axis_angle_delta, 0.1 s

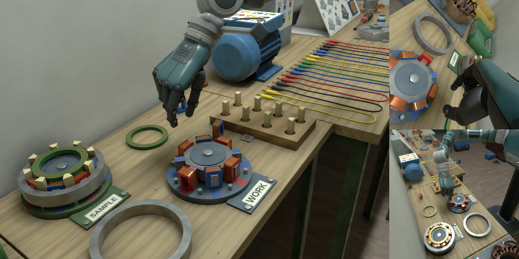R 561 -9 106, 16 0 -99, 4 100 1, 17, tips 14 24 124, 15 68 126, 7 44 65, -9 42 57, -22 41 52. Base. Camera 180 420 418, 54 -66 -51, -79 -60 -6

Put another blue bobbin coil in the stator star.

position: 3.8 -4.3 0.7; rotation: 0.01 0.00 -1.00 4.7; gripper: 2.3; thumb: 0.1 -0.4 0.0; index: 0.0 0.5 0.0; middle: 0.0 0.0 0.6; ring: -0.1 -0.2 0.5; little: 0.1 -0.1 0.5
base: 0.0 0.0 0.0
